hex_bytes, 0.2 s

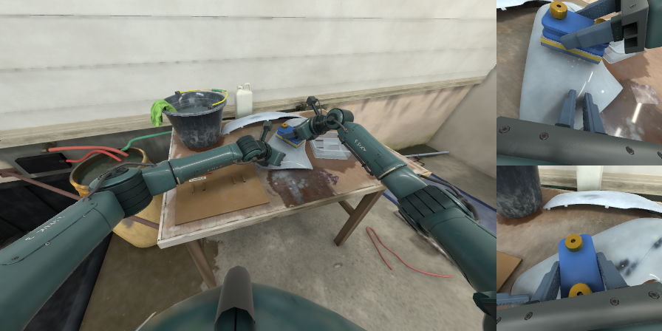R 171 331 612, -50 56 66, 72 -15 67, 55. L 119 377 516, 58 55 60, 72 1 -69, 13. Base. Camera 435, 0 64 77, 100 0 0

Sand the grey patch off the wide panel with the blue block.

8398A78418077C0809A38800800800800800800E32800800800
